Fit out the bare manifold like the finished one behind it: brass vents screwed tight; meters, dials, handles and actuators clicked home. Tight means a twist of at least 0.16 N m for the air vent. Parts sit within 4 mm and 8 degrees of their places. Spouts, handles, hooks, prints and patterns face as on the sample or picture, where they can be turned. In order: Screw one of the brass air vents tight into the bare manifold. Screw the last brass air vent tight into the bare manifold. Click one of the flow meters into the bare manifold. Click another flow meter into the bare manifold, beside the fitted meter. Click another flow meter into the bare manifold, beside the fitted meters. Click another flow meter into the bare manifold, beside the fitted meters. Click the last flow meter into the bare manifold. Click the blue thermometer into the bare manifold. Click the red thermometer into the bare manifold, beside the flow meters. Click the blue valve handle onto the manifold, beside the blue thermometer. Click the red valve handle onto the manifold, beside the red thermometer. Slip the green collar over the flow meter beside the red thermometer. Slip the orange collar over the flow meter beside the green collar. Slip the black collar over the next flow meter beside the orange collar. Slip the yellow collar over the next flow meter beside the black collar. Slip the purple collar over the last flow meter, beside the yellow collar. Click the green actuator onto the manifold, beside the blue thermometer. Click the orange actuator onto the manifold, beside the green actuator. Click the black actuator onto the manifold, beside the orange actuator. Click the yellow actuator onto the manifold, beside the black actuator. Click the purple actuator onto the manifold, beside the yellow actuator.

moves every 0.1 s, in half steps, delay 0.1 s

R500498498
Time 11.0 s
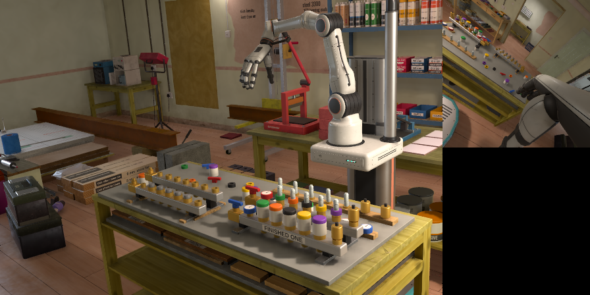C516 R544595868500600500429500430136t521485675i530648677m506649678r482650673l460647646e618528807

hold
Ri501500500m501500500r500485502l500497502
R502500498i503500500m502500500r501441491l502469509
Rm503500500r502416458l509424494
Ri503501500r503429424l511414454
Rr501468434l507445436
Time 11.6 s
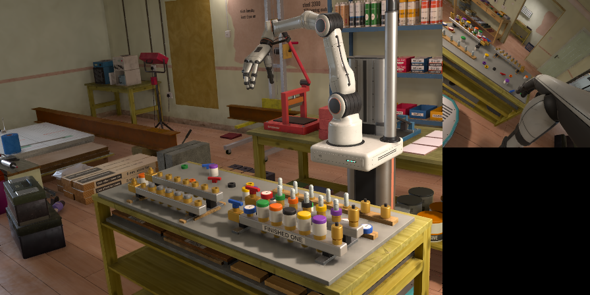C516 R544595868500600500429500430136t521485675i533648677m508649678r484573647l466588650e618528807

Rr501494465l501486451
Rl500502478
Rr501500497l501501492
B501495500
Ri500501500l501500498 B505482500
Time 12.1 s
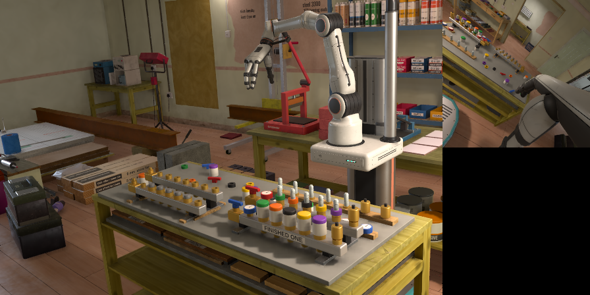C516 R544595868500600500429500430136t521484675i534648677m509649678r486557594l470555587e618528807

B509467500
R492502501l500500499 B511456501
B512453501
B510459500
B507472500
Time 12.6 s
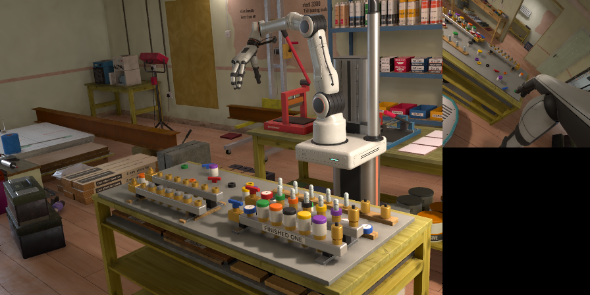C516 R525595879500600500429500430136t521484675i534649677m509649678r486557594l470555585e602528816

B503489500
hold
hold
hold
hold
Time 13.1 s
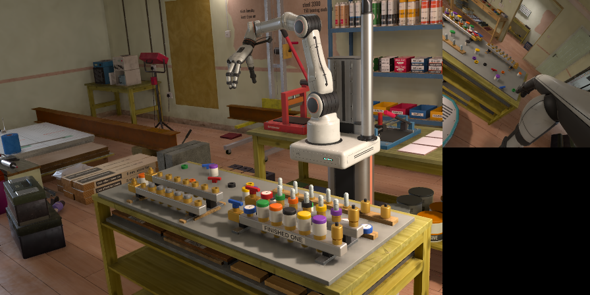C516 R522595880500600501429500430136t521484675i534649677m509649678r486557594l470555585e596528820

hold
hold
hold
R496500486500498500500t500505501i500492501m500494500
R487504472500494500500t500511501i500486501m500489500
R477508447500488500500t500512501i500486500m500488500
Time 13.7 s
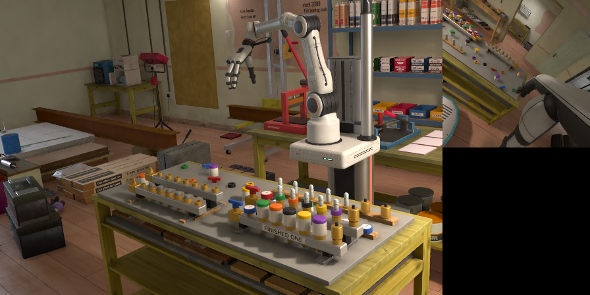C516 R521595880500600500429500429136t521485676i534646678m509648678r486557594l470555585e596528820

R468512426500482500500t500513500i500489500m500488500
R463514411500478500500t500512500i500488500m500488500
R460516401500478500500t500513500i500487500m500488500
R462516399500478502500t500513500i500488500m500488500
R466516400498476502500t500512500i500488500m500488500
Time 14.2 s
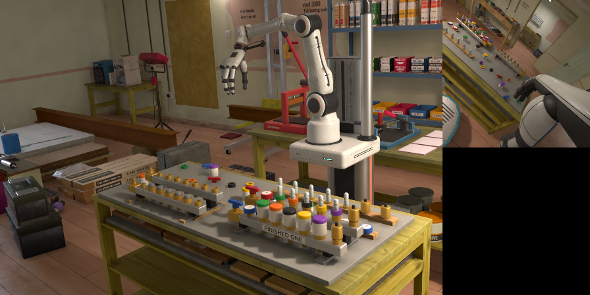C516 R512599860501600501442501419098t522506677i534623678m509628678r486557594l470555585e596527814

R468518400498476502500t500511500i500488500m500488500
R468520398498478500500t500510500i500488500m500488500
R472518399496478501500t500510500i500488500m500488500
R474518399496476503500t500509500i500488500m500488500
R475518397498476502500t500509500i500495500m500488500
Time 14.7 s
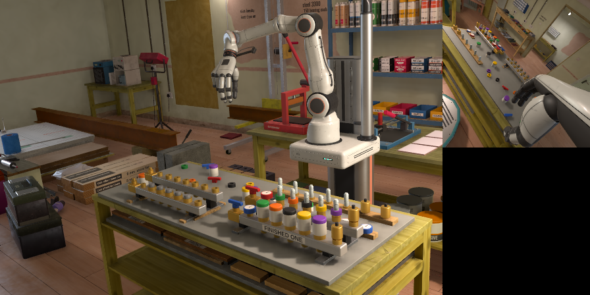C516 R503604832501600501462502408062t522523677i534605678m509608678r486557594l470555585e596527809

R477520394498478502500t500509500i500495500m500495500
R481520394496478503500t500508500m500495500
R488520397496476501500t500506499i499493499m500496499r500501499l501500498
R490522396496476501500t499500500i500499500m500498500r500501500l501500500
R492522396498478502500t500503499i500498499m500498499
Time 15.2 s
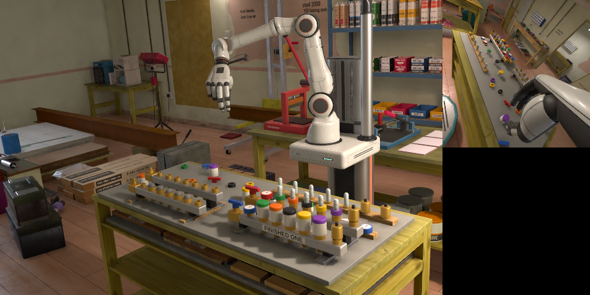C516 R498610804500600501484501401038t522536676i534595678m509596678r486557593l470555585e594527806

R495522393498478502500t501514497i499494499m500494498r500500497l500501498
R499520395496476501500t500501500i500501500m501500500r500500501l500501500
R506522396496476501500t500507499i500498500m500497500r500500498l500500498
R508522397496478503500t499493502i501505501m500504502r500500502l500499502
R514522395496478503500
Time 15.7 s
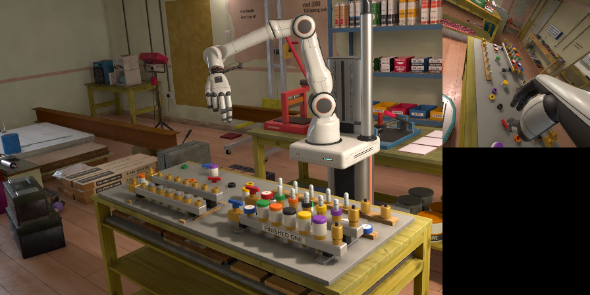C516 R497617775501600502506502400029t522542675i533592677m509593677r486557593l470556584e589528803

R518524396496476501500
R522524399498476500500m500501500
R524524399498478500500
R531524400496478501500
R535524403496476501500
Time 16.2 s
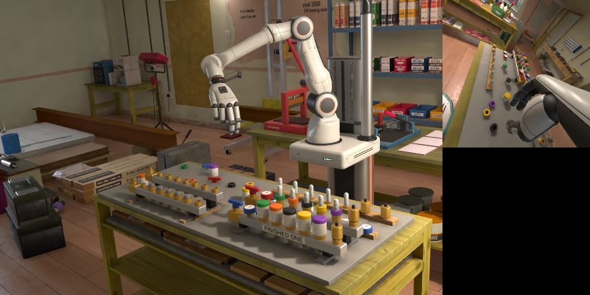C516 R502624746500600502528502404036t521538677i534595678m509596678r486557594l469555585e584529797

R542524406496476501500
R546522406496478501500
R549522411496478501500
R555522410498476500500
R559524414498476500500
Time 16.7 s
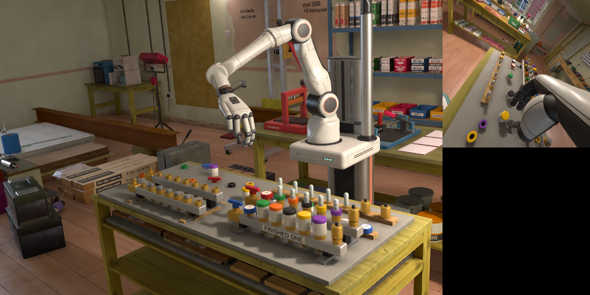C516 R513630720500600501549501413036t521538677i534595678m509596678r486557594l469555585e580531788

R560522418496478499500
R563522423496478499500
R569522422496476501500
R571522426498476500500
R574522428498478498500
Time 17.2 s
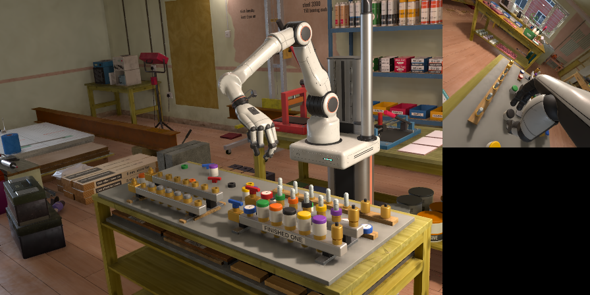C516 R531637697499600501567501426036t521538677i534595678m509596678r486557594l469555585e578534778

R576522431498478498500
R578520433496478499500
R581520436496478499500
R581520438498476498500
R584520442498476498500
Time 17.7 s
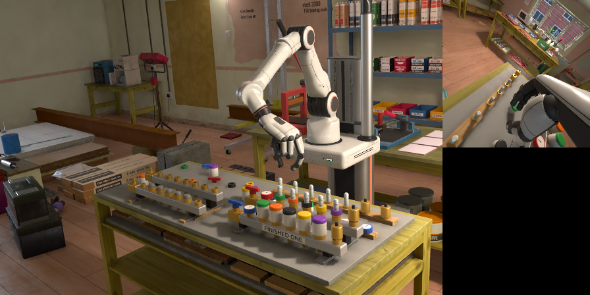C516 R552644677500600501582501443036t521538677i534595678m509596678r486557594l469555585e580538766

R584520444498478498500
R589520445498478498500
R589520447498478498500
R587520452496478499500
R589518451496476499500
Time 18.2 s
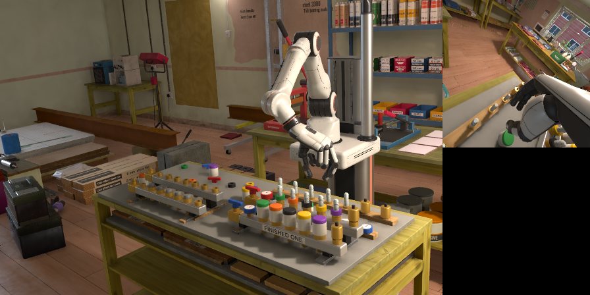C516 R577650661500600501593501463036t521538677i534595678m509596678r486557594l469555585e584544753

R590518453498476498500
R590520457498478498500
R589520462498480498500
R583518464498480498500
R563514474498486498500
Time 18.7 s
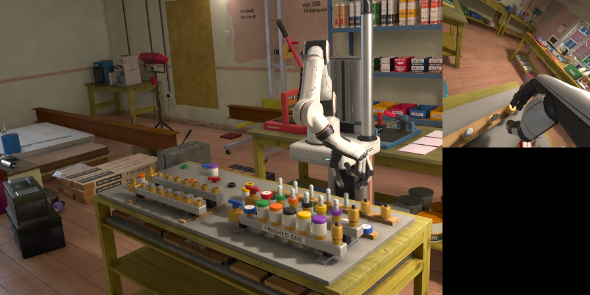C516 R602656648500600501599501484036t521538677i534595678m509596678r486557594l469555585e592552741

R538508486498494498500
R517502495
R506502499
hold
hold
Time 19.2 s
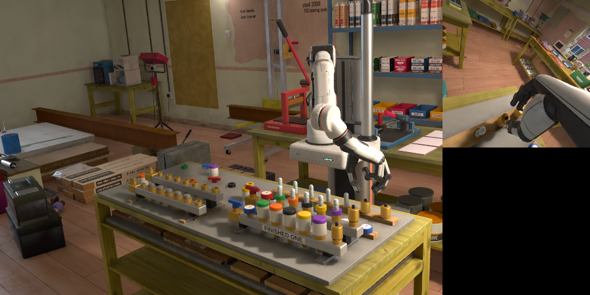C516 R612658644500600500600500491036t521538677i534595678m509596678r486557594l469555585e595556736

hold
hold
R500498502
R500496502
R501496504
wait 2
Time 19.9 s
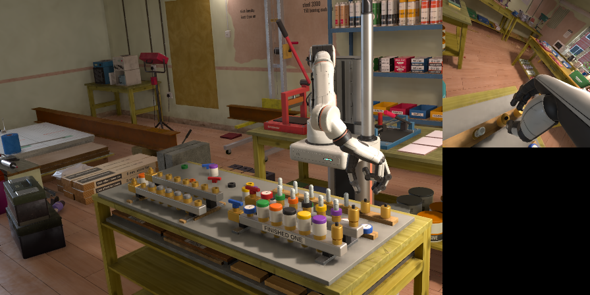C516 R612658644500600500600500491036t521538677i534595678m509596678r486557594l469555585e595556736

hold
R497508505
R493522505
R492540503
R494550503
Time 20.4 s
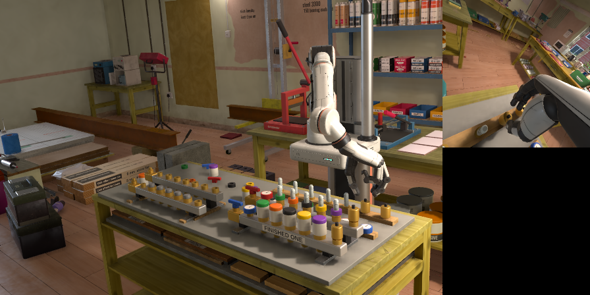C516 R611662644500600500600500491036t521538677i534595678m509596678r486557594l469555585e595557735

R498548502500500502500
R501536504
R501518504
R499506504t500503500i500497500m500497500
R500500502t500505500i500495500m500495500
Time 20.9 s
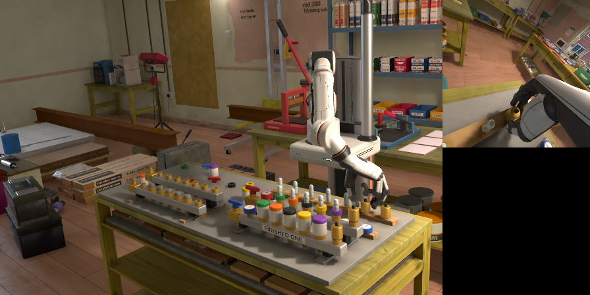C516 R611672644499600500600501491036t521538677i534595678m509596678r486557594l469555585e594561732

R500500502m500495500
R500500502t500505500i500495500m500495500
Rt500504500i500495500m500495500
Rt500499500i499500500m500495500
R500500502500498500500t501504499i499498499m500498499l501500499
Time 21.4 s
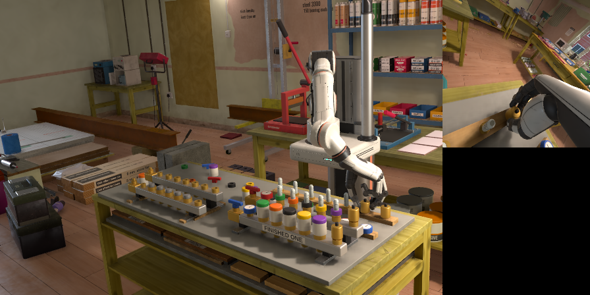C516 R611673644499600500600501491025t521543677i534589678m509589679r486557594l469555585e594561732

Rt501512496i499495498m500495497r500500497l501501497
Rt502519494i499491497m500493496r500500496l501501496
Rt501516495i499492498m500494497r500500496l501501496
Rt501515496r500500496l501501496
R501496504r500500496l501501496
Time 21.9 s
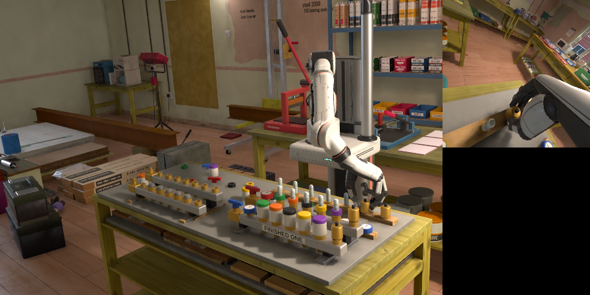C516 R611673644500600500600501492023t521544676i534589678m509588677r486557590l470556581e594562732

R501484504r500501496
R498470502r500501496l500501497
R492442503500504500500
R483422505500510500500t501516496m499493498r499501496l500501497
R459416509500516498500t502518495i499491497m499492497r499501496l500501497
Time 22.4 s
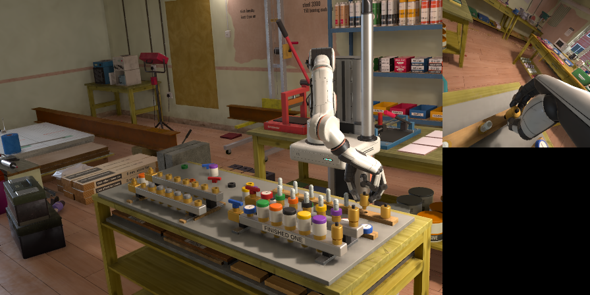C516 R610664644499600500599501489023t521544676i534589678m509588677r486558584l470558576e594559734

R435424512500522498500i498490497l500501497
R417440515500526500500t502518495m500491496r500502498
R409452516502528500500
R404462517502528500500r500502499
R398470518500530502500
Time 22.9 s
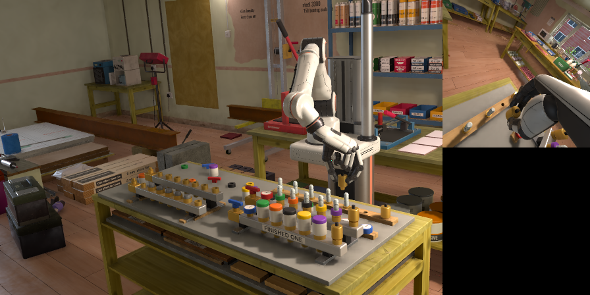C516 R589647647501600500594499467022t521545676i533589678m509588677r486560580l469559573e588549744

R398476518500530502500
R398482518500530502500
R398486518500530502500
R398486518500528502500
R400488518500528502500
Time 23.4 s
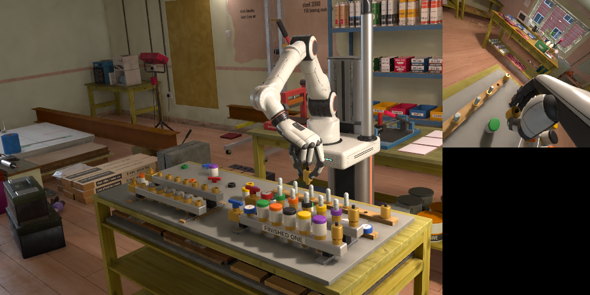C516 R560642652501600500581500441022t521544676i533589678m509588677r486561580l469559572e580547752

R396490519500530502500
R396490519498528502500
R396490519498528502500
R398492520500528502500
R396492519500528502500
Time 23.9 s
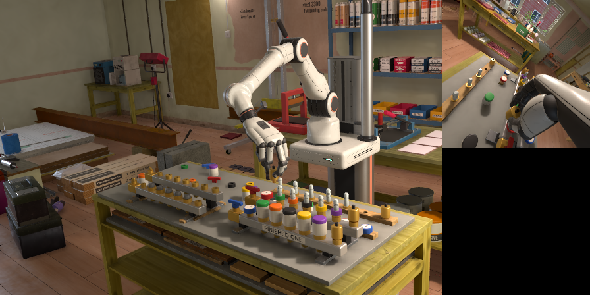C516 R532640656501600500561500421022t521544676i533589678m509588677r486561580l469559572e570548756

R396492519498528502500
R400492518498526502500
R398492518500526502500
R398496518500526502500
R398500518498526502500
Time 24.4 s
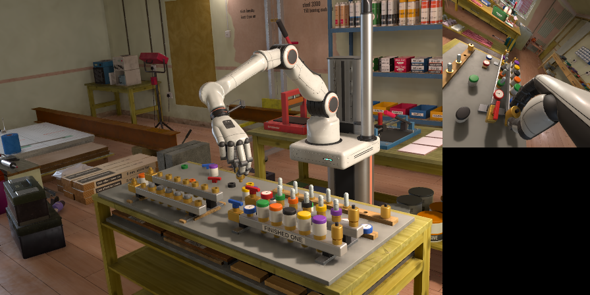C516 R502638660501600500538500408022t521544676i533589678m509588677r486561580l469559572e560554757

R398502518499524504500
R397508516501524504500
R401516516500524502500
R407530515498522502500
R425540512498518502500
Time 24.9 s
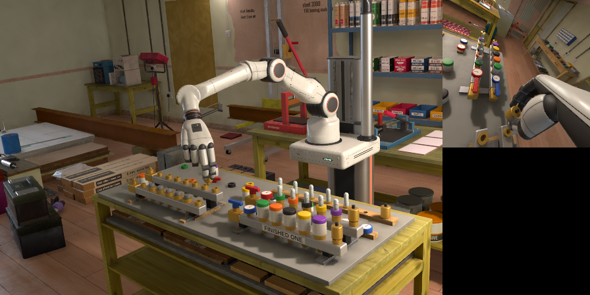C516 R474642665501600500516500401022t521544676i533589678m509588677r486561580l469559572e547566757

R457538507499512504500
R482532503499506504500
R498520500
R502510500
hold
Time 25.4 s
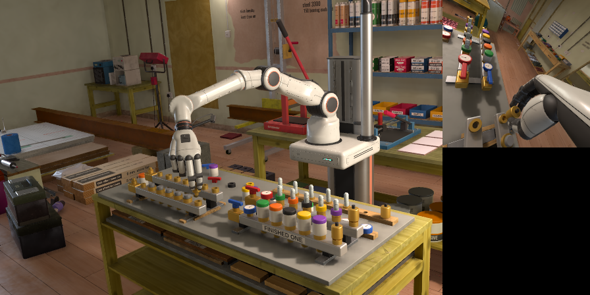C516 R465650666500600500508500400022t521544676i533589678m509588677r486561580l469559572e542574757

R502498502
R502498502
hold
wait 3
R504496501
hold
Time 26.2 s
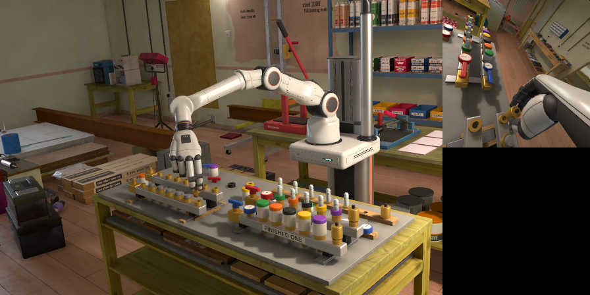C516 R465651666500600500508500400022t521544676i533589678m509588677r486561580l469559572e542574757

hold
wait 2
Rt501518495i499490497m500492497
hold
hold
R502506502
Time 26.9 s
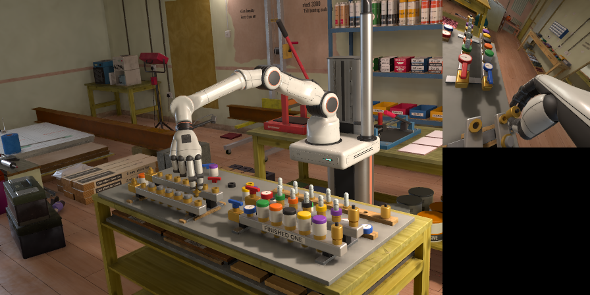C516 R465650666500600500508500400022t520545676i534589678m509588678r486561580l469559572e542574757

R503514504
R503520504500500498500
R501520504
R500520502
R502518502
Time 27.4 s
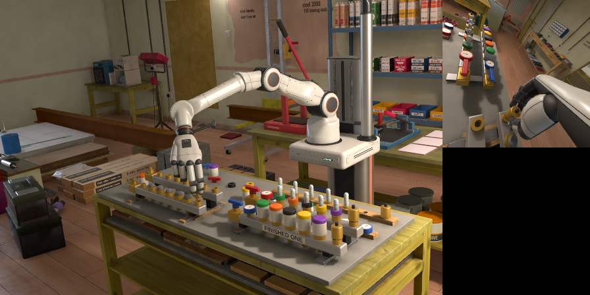C516 R465655666501600500508499400022t520545676i534589678m509588678r486561580l469559572e541575757

R502512502
R502504502
hold
hold
R502502502500510500500
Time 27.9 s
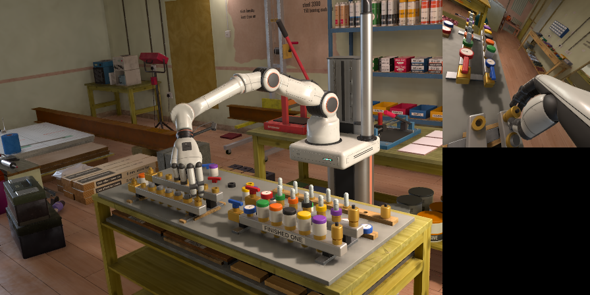C516 R465658666500600499508499400022t520545676i534589678m509588678r486561580l469559572e541576757

R502502502500522500500
R502502502500536500500
R502502502502546502500
R502502502502548502500
R502502502500546502500t503518495
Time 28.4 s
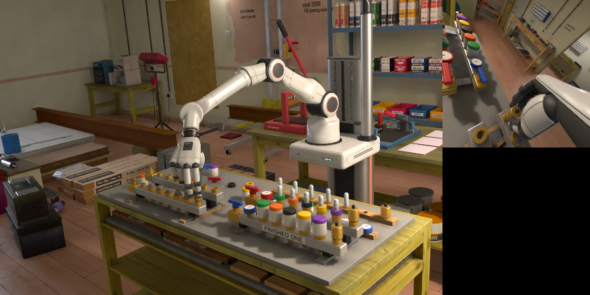C516 R465658666501600500478500402022t520544676i534588678m509588678r486561580l469559572e546566758

R502502502500544502500
R502502502500540502500
R502502502502532502500
R500502502502524502500t503514496i498493498m500494498
R500502500500514502500t501505499i499498499m500498499
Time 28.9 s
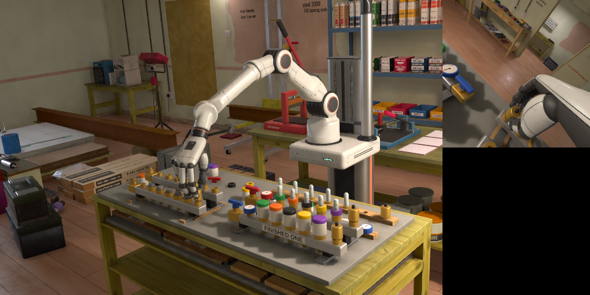C516 R465658666500600499445500417022t520544676i534588678m509588677r486561580l469559572e554558759

Rt499500500i500501500m500501500
Rt499499500m500502500
R500502502502500500500t500499500i500502500m500502500
Rt500498500i500503500m500503500
Rt500497500i500504500m500504500
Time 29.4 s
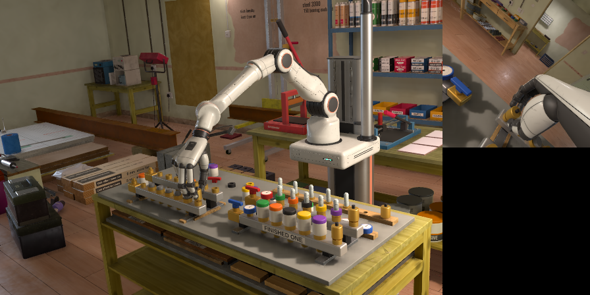C516 R465658666500600500441500419027t520541676i534590678m509590677r486561580l469559572e555558758

Rm500503500
R502498502m500502500r500499502l500499502
R497496496t501499500m500501500r500499505l500498505
R490490485m500501500r500498505l500498504
R491488481r500498509l501498507
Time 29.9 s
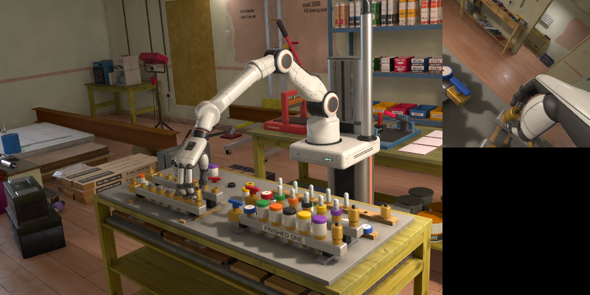C516 R465658665500600500441500419034t520538677i534594678m509594677r486559583l469557576e555558758

R499488482l501499506
R505488481t502507499r500499506l501499505
R506488475t502511498
R497488470t502514498
R487490472t500516497
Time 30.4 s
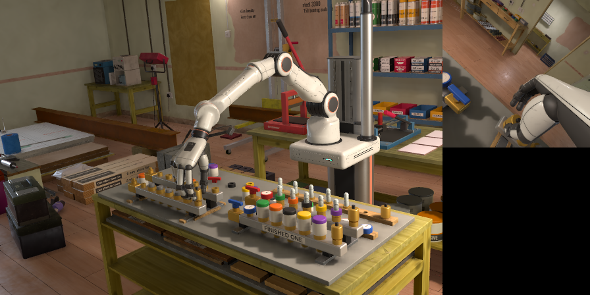C516 R465657660501600500441501419044t523528678i534594678m509594677r486557592l470556583e554561755

R475490482t497518497
R467492493t494514497
R465494508t492508498
R471494519t492501499
R482500527t494496501
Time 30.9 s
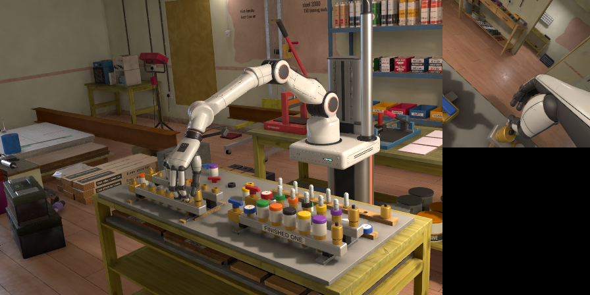C516 R458656657500600500441500419022t522550674i534594678m509594677r486557592l470556583e550568752

R495500531t496492502
R507498531t498490502
R518500525t500488502
R525500516t502489502
R532500507t505491502
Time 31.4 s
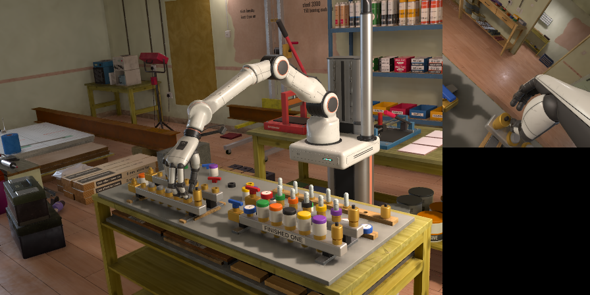C516 R458656664500600500441500419030t515542675i534594678m509594677r486557592l470556583e551564756

R532500495t507494502
R530500485t509497501
R521502478t509502501
R510502472t508506500
R500502472t505510499
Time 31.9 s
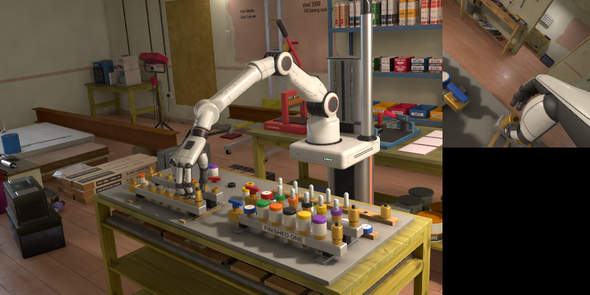C516 R465656661500600500441500419045t522528678i534594678m509594677r486557592l470556583e554560756

R490502473t501513498
R479502481t498514498
R468500493t494512498
R467498507t492507499
R469498521t490502500
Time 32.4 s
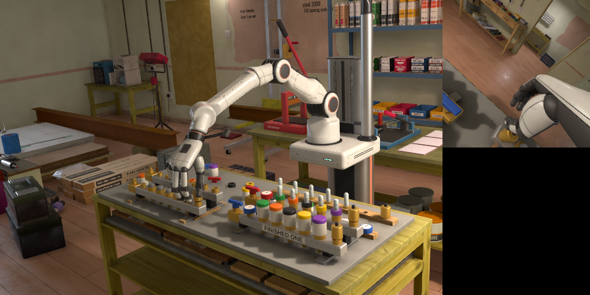C516 R461657655501600500441501419028t529545675i534594678m509594677r486557592l470556583e551567752

R482498529t491496501
R495498533t493492501
R509500531t496489502
R518500525t499488502
R525500516t502488502
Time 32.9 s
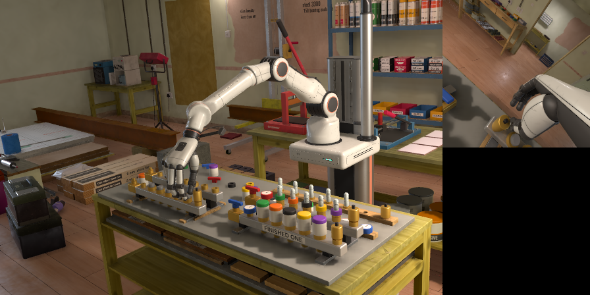C516 R457657663500600500441500419028t515544675i534594678m509594677r486557592l470556583e550565755

R530502507t505491502
R532500497t507494501
R528500485t508498501
R523502490t508502500
R515504508t509506500
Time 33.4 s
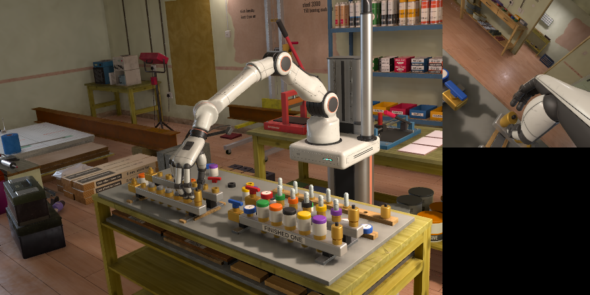C516 R464657663500600500441500419044t517529677i534594678m509594677r486557592l470556583e554560756

R509504519t506509499
R503504520t501506499
R502502512t498503499r500500501l500500501
Rt497501500
R501500504r500500502l501500501
